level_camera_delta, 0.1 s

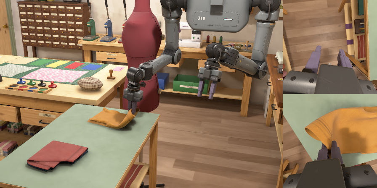R -45 702 1635, -8 100 3, -91 -8 40, 12. L 298 526 1413, -20 94 -28, -83 0 56, 44. Base. Camera 795, 0 35 94, 100 -1 0

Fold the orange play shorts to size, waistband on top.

R488483506500501498494 L500500500 B500500500
